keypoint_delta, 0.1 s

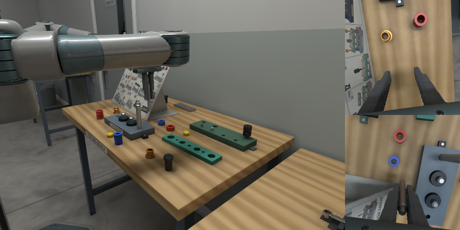R -114 261 1013, 1 100 0, -77 0 -64, 15. L -408 265 1226, 0 100 0, -77 0 -64, 52. Base. Camera 399, 0 33 94, 100 0 0

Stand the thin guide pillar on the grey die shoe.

R432501511487500491511500511 L500500500 B500500500
